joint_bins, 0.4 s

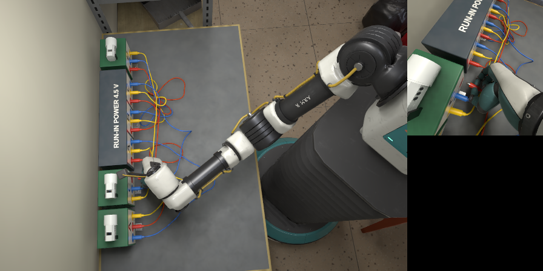R joints 26 13 62 -13 -86 138, 510 -437 38, 48 -1 -88, -63 -69 -34, 0, tips 19 37 106, 18 56 108, 7 45 63, -10 43 56, -22 41 51. Torso joints 418. Base. Camera 484 -182 1094, -20 -20 -96, -71 71 0

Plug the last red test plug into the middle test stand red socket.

128 128 127 128 129 128 0 127 119 136 126 136 136 128 129 126 128 129 127 128 129 127 128 128 128 128
